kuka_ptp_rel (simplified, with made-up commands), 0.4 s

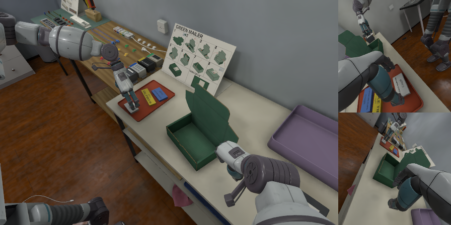R joints 94 71 -92 118 91 -37 -40, 595 -239 144, 20 0 -98, 23 97 5, 46, tips 21 25 153, 30 91 155, 6 91 155. L joints 73 79 -77 112 111 -52 -74, 492 358 69, 0 1 -100, -1 100 1, 97, tips 21 1 153, 30 -117 155, 6 -117 154. Torso joints 488. Base. Camera 295 -381 778, 33 57 -75, 81 -58 -7

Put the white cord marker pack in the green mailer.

R: PTP_REL {A1 -0.01, A2 0.09, A3 0.00, A4 0.07, A5 0.02, A6 0.04, A7 -0.05}
L: PTP_REL {A1 -2.42, A2 -1.60, A3 -0.54, A4 -2.39, A5 -0.32, A6 1.69, A7 -2.71}
L: GRIP(97.1)
